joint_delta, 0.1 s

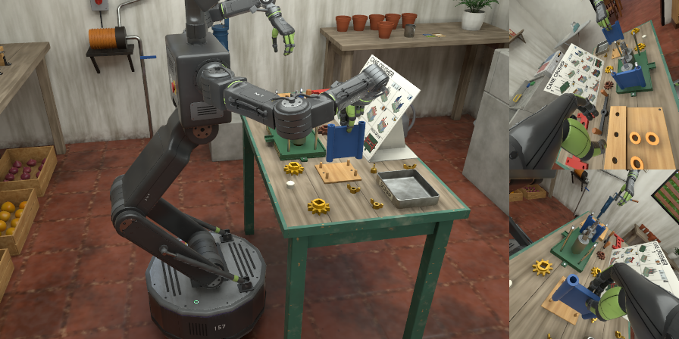R joints 92 71 -84 94 123 -80 -60, 434 -309 992, -2 0 -100, 12 99 0, 7, tips 15 36 124, 23 58 125, 5 58 125, -10 42 56, -22 42 51. L joints 115 75 -98 95 122 -77 -40, 439 338 1060, -1 0 -100, -47 88 0, 45, tips 15 -17 124, 24 -77 125, 6 -77 125, -10 -40 66, -21 -39 60. Torso joints 380. Base. Camera -231 -1501 1615, 25 83 -50, 96 -29 0

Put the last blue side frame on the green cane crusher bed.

R501500501500500498501493t503523491i498488496m500490495r500500500l500500500 L500500500500500500500501t500500500i500500500m500500500r500500500l501500500 B500500500
